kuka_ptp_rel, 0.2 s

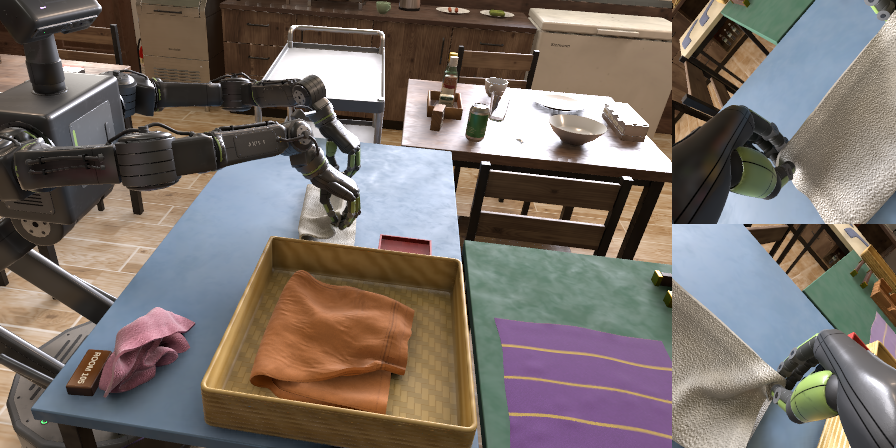R joints 104 11 -106 66 82 -57 48, 636 -2 63, -2 0 -100, 97 23 -2, 0, tips 17 43 122, 21 57 125, 4 58 125, -12 53 122, -28 55 109. L joints 79 42 -65 83 65 -74 23, 615 222 61, -3 2 -100, -97 25 3, 0, tips 15 -43 122, 21 -58 124, 4 -57 124, -12 -54 122, -28 -57 109. Torso joints 242. Base. Camera 733 -1009 667, -8 85 -52, 99 13 5

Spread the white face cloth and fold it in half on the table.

R: PTP_REL {A1 -2.29, A2 -2.59, A3 -0.10, A4 -6.74, A5 2.58, A6 0.48, A7 -4.84}
L: PTP_REL {A1 -0.33, A2 -2.49, A3 -0.65, A4 -4.99, A5 0.10, A6 0.69, A7 -2.25}
